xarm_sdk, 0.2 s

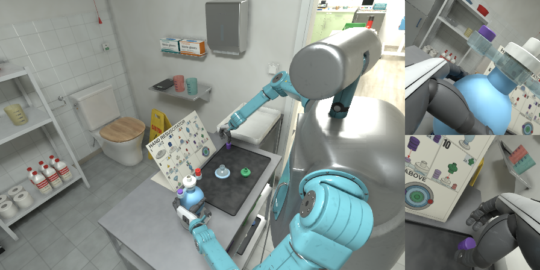R 477 -512 119, 0 0 -100, 77 -64 0, 46, tips 15 16 124, 24 77 126, 7 77 125. L 484 -5 154, 18 -97 -17, -98 -18 0, 96, tips 15 13 123, 21 -97 125, 5 -101 125. Base. Camera 147 556 936, 34 -75 -57, -93 -37 -7
right.set_servo_cartesian([476.9, -512.1, 119.3, -179.7, -0.1, 50.4])
right.set_gripper_position(408)
right.move_thumb(14.7, 16.1, 124.2)
right.move_index(24.1, 77.1, 125.6)
right.move_middle(6.8, 77.3, 124.9)
left.set_servo_cartesian([483.6, -5.0, 154.4, -179.6, -79.9, -80.0])
left.set_gripper_position(850)
left.move_thumb(15.4, 13.3, 122.6)
left.move_index(21.4, -97.2, 125.4)
left.move_middle(4.6, -101.2, 125.2)
base.move(0.0, 0.0, 0.0)

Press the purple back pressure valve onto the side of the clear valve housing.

right.set_servo_cartesian([477.7, -555.0, 95.8, -179.9, -0.2, 45.2])
right.set_gripper_position(410)
right.move_thumb(14.8, 15.9, 124.3)
right.move_index(24.0, 77.2, 125.5)
left.set_servo_cartesian([483.8, -4.9, 154.1, -180.0, -79.9, -79.7])
left.set_gripper_position(731)
left.move_thumb(14.9, -19.8, 127.6)
left.move_index(19.6, -71.2, 126.4)
left.move_middle(5.2, -85.3, 125.1)
base.move(-0.1, 0.0, 0.0)
